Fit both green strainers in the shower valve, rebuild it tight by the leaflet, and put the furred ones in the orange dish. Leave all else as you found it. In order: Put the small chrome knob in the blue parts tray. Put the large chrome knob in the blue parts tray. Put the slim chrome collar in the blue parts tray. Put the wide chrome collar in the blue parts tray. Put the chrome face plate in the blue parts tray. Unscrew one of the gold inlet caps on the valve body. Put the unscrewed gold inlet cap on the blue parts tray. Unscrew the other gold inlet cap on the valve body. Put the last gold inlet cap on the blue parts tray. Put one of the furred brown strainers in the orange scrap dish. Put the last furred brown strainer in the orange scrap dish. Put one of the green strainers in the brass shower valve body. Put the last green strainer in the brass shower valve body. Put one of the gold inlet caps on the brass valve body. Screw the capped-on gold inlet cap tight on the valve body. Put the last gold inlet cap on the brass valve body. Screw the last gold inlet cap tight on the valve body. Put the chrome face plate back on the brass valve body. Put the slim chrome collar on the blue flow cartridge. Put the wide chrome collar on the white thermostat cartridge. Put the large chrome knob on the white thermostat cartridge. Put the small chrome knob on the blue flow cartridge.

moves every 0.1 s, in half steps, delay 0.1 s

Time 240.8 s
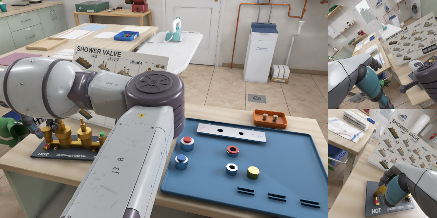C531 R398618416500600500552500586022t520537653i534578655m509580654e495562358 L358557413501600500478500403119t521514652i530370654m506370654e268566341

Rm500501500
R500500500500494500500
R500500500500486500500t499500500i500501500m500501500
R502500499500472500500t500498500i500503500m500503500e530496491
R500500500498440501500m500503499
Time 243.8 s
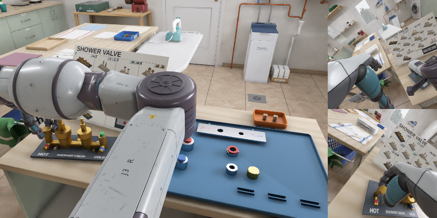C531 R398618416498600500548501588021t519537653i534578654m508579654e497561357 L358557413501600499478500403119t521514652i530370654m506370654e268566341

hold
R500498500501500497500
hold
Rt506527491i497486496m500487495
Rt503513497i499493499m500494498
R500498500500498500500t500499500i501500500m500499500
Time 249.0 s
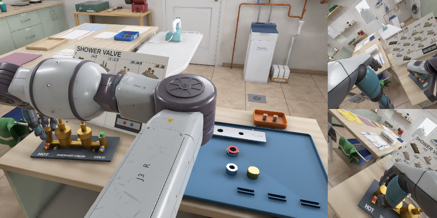C531 R399618416502600499479501598027t521535652i534582654m509582653e513562351 L359557413501600500478500403119t521514652i530370654m506370654e268566341

R501500502500414504500
R502500503499420503500e535524485
R502500503499444503500m499500500
R501498502500474504500t500500501
hold
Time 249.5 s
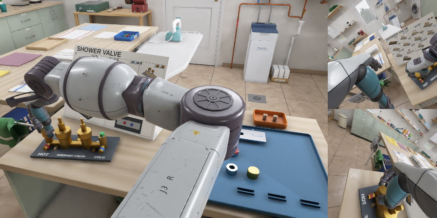C531 R399618416501600501430500571027t521534652i534581654m508582654e521566348 L358557413501600500478500403119t521514652i530370654m506370654e268566341

R500500500498500501500
Rt500501500
Rt501500500i500501501m501501501
Ri500498501m501498501
R500500500500502500500i500496500m501497500
R500500500500504500500i500494500m500495500
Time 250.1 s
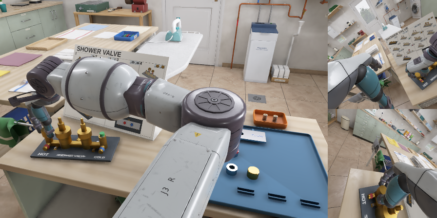C531 R399618416500600500430500571027t521534653i534581655m509582654e521566348 L358557413501600500478500403119t521514652i530370654m506370654e268566341

R500500500500506500500i500499500m500495500
R500500500500516500500t500503500i499498500m500499500
R499500498500528500500t501514497i498493498m500496498
R499500498500550500500t503525493i498488496m499491496e485492507
R499500498500572500500t503522493
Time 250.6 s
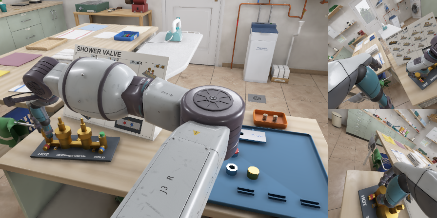C531 R399618416500600500442500582023t521536653i534579655m509579654e520565348 L358557413501600500478500403119t521514652i530370654m506370654e268566341

R499500498500588500500t503523493i498487496m499488495
R497498499501598497500t504525492i498485495m500487495e428466529
R497498499501602497500t504528491i498484495m500486494
R497498499501606497500e397474535
R497498499501590497500
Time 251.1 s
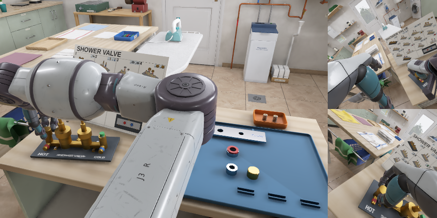C531 R399618416498600499531501595021t520537653i535578655m509578654e502560355 L358557413501600499478500403119t521514652i530370654m506370654e268566341

R497498499501552494500
hold
hold
Rt505523493i497487496m499488496
Rt505520494i497489496m499490496
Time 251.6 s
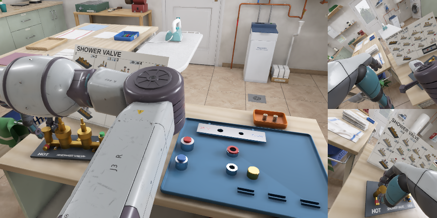C531 R399618416500600500552500585021t520537653i535578655m509579654e495559357 L359557413501600500478500403119t521514652i530370654m506370654e268566341

hold
R499496498
hold
Rt504521494
Rt504524492i498486496m500488495
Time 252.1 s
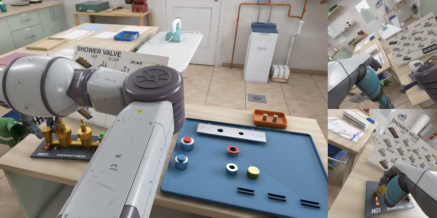C531 R399618416500600500552500586021t521537653i535578655m509579654e494559357 L358557413501600500478500403119t521514652i530370654m506370654e268566341

Rt504527491i498484495m500487494
Rt504524492i498486496m499488495
Rt501510497i499494498m499495498
R497496499500498500500t500499500i499500500m499500500
R497498499500496500500i499501500m500501500
R499498498500494500500t500499500i499501500
R500498500500488500500i500501500m500501500
R500498500500476500500t500498500i500502500m500502500
R500500500498446501500t500497500i500502499m500503499e551500484
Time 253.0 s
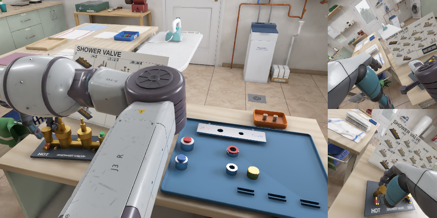C531 R398618416501600500546500589026t521535653i534581655m508581655e497559357 L358557413501600500478500403119t521514652i530370654m506370654e268566341

R503502501498414501500m501502499
R504500500499398503500t500499500m501501499e594518466
R504500500499398503500i500501500e589520464
R504500500499406503500m500500501e572514468
R503502501499414503500t501500500
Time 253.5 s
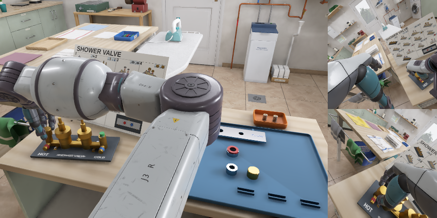C531 R399618416502600500462501592031t521532653i534583654m509584654e516561350 L359557413501600500478500403119t521514652i530370654m506370654e268566341

R502498503500422504500m500499500e535526485
R502500503499446506500
hold
hold
hold
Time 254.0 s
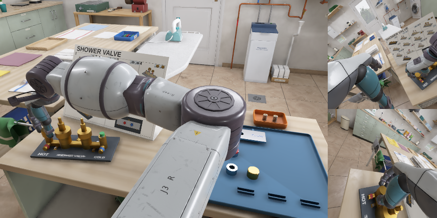C531 R399618416500600500429500571031t521532653i534583654m509583654e521566348 L359557413501600500478500403119t521514652i530370654m506370654e268566341

R500500500500500500500
hold
Rt500504500i500496500m500496500
R500502500500502500500
R500502500500504500500t500504500i500496500m500496500
R500500500500508500500t499500500i499500500m500499500
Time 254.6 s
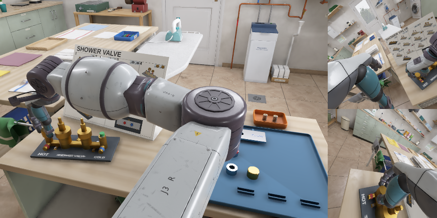C531 R399618416500600500430500572026t521534653i534581654m509581654e521566348 L358557413501600500478500403119t521514652i530370654m506370654e268566341

R500500500500518500500t501509498i499497499m500496498
R500500500500530500500t502520494i499491497m499491496
R499500498500552500500t504529490i498486496m499486494e482492509
R497500499499574498500m499487495
R497500499499588498500
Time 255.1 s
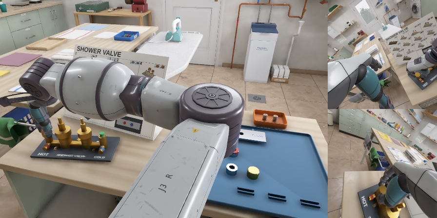C531 R399618416499600499455500589022t520537652i534579654m509579654e518564349 L359557413501600500478500403119t521514652i530370654m506370654e268567341

R497498499501598497500e430466528
R497498499501604497500i498487496
R497498499501606497500e398476534
R497498499502586496500
R497498499501546494500
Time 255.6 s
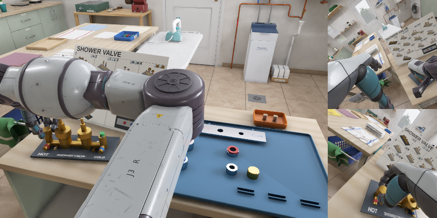C531 R398618416498600500541501591022t521537652i534579654m508579654e497558356 L358557413501600499478500403119t521514652i530370654m506370654e268566341

hold
R500498500499502498500
hold
hold
Rt503515496i499492498m500493498
R500498500500498500500t500501500i500499500m500499500
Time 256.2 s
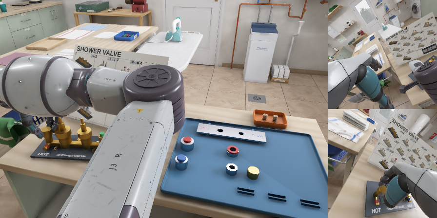C531 R398618416500600500552500586022t520537652i534579654m508579654e495558357 L358557413501600500478500403119t521514652i530370654m506370654e268566341

R500500500500496500500t500499500i500501500m500501500
R500500500498494501500
R500500500498486501500t500500499i500501500
R500500500500472500500i500501500m500501500e530496491
R500500500500438500500t500499500i500501500m500502500
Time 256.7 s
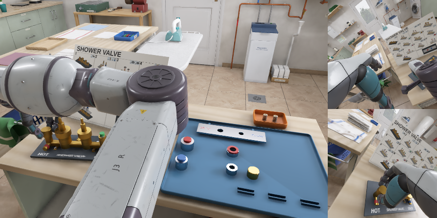C531 R398618416500600500541500591026t520534652i534582655m508581654e498558356 L358557413501600500478500403119t521514652i530370654m506370654e268566341

R502500499500408500500e588510470
R504500500498398501500m500500499
R504500500499400503500e583518466
R503500501499408503500t500501500e564512471
R501498502500416504500
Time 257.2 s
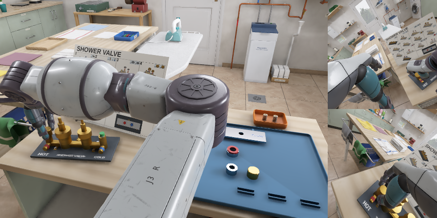C531 R399618416502600500453501588028t520534653i534582655m508582653e517561349 L359557413501600500478500403119t521514652i530370654m506370654e268566341

R501500502499426506500t501500500m500500501
R502502503498452504500e517522494
R502500503499480503500
hold
hold
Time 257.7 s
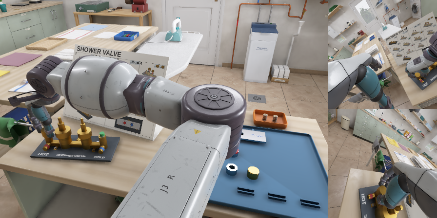C531 R399618416500600500429500571029t521533653i534582655m508582654e521565347 L358557413501600500478500403119t521514652i530370654m506370654e268566341

hold
hold
R500502500
R500504500
hold
hold
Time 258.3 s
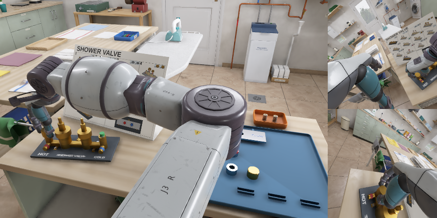C531 R399618416500600500430500571029t521533653i534582655m508582654e521565347 L358557413501600500478500403119t521514652i530370654m506370654e268566341

hold
Rt500502501i500497500m501497500
R500500500500502500500t500504501i500495500m501495500
R500500500500504500500i500495500
R500500500500508500500t501505499i499498499m500498499
R502500499500520500500t502516495i498493498m499493497
R502500499500536500500t503526491i498488496m499488495
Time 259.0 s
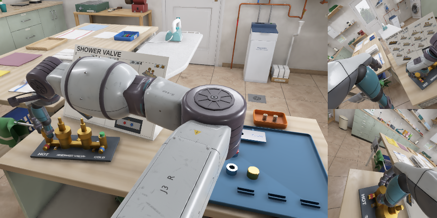C531 R399618416500600500435500576024t521536653i534580655m509580655e521564348 L358557413501600500478500403119t521514652i530370654m506370654e268566341

R500500500499558498500t503528490i498486495m499487494e480492510
R497500499499576498500t503528490i498484495m499486494
R497498499502590499500
R497498499502600499500e426464529
R498498501501604497500m500487495
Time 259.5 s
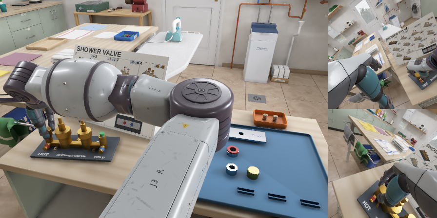C531 R399618416499600499490500599021t521537653i535579654m508578654e511560352 L358557413501600499478500403119t521514652i530370654m506370654e268567341

R498498501500606496500e392478536
R498498501500580496500
R498498501501538497500
hold
R500496500501500497500
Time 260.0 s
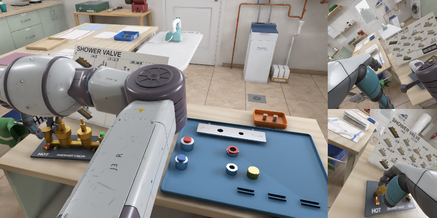C531 R399618416499600500552501585021t521537653i535579654m508578654e495558357 L358557413501600499478500403119t521514652i530370654m506370654e268566341

hold
Rt503527491i497486496m500489496
Rt501513497i498493498m500494498
R501498502500498500500t500499500i500500499m500499500
R500498500498496501500i500501500m500500499
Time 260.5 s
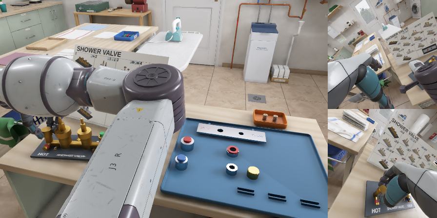C531 R399618416500600500551500586024t521535653i535580654m508579654e495558357 L358557413501600500478500403119t521514652i530370654m506370654e268566341

R500500500498496501500m500501500
R500500500500490500500t500500499i500501500
R500500500500478500500t500499500i500501500m500501500
R500500500500452500500t500498500i500503500m500503500e545498485
R500500500500420500500i500502500m500503499
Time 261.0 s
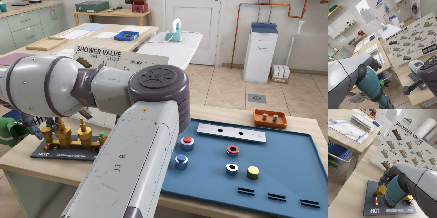C531 R398618416500600500535500594028t521533653i535582655m508581654e500558356 L358557413501600500478500403119t521514652i530370654m506370654e268566341

R502500499500400500500t500499500e591518468
R504500500499396503500e592524465
R506500501498404504500i499500500m501500501e574508467
R503500501498414504500
R501498502500420504500
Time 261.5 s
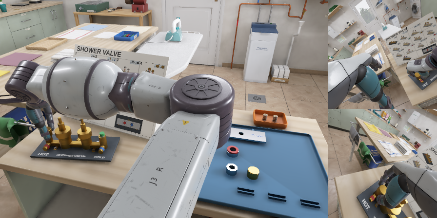C531 R399618416502600500451501587030t521533653i534583655m509583654e518560349 L359557413501600500478500403119t521514652i530370654m506370654e268566341

R501502502500440504500t501500500e527534490
R502500503499470503500
hold
hold
hold
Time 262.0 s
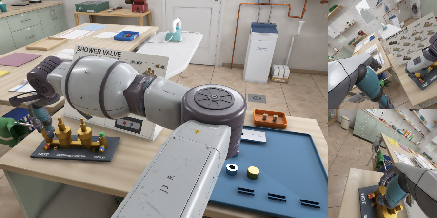C531 R399618416500600500429500571030t521533653i534583655m509583655e521565348 L358557413501600500478500403119t521514652i530370654m506370654e268566341

hold
Rt500501500i500498500m500498500
R500502500500502500500t500504500i500495500m500495500
R499502498500506500500i500495500m500495500
R499500498500508500500t500504500i500499500m500495500
R499500498500520500500t500504499i499497499m500497499
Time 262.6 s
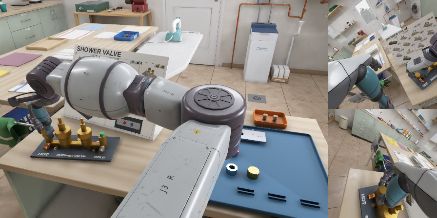C531 R399618416500600500432500573025t521534653i534580655m509579655e521564348 L358557413501600500478500403119t521514652i530370654m506370654e268566341

R500500500500534500500t502515496i499492498m499493497
R499500498500556500500t503525492i498487496m499488494e482490509
R499500498500576500500t504528491i498486496m499486494 Le499498498
R497500499500592500500t504528491i498485495m500486494
R497498499501600497500
